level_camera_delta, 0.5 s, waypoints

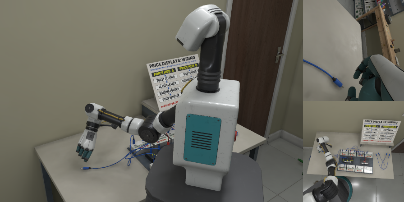R -303 841 1141, -35 93 -3, 8 0 -100, 9, tips 18 30 106, 18 65 107, 7 44 74, -10 40 66, -21 39 60. Base. Camera 899, 1 42 91, 100 -2 0

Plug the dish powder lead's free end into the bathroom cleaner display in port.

R498549492498500538500t501500500i500500500m500500500r500501499l500500500 B500500500
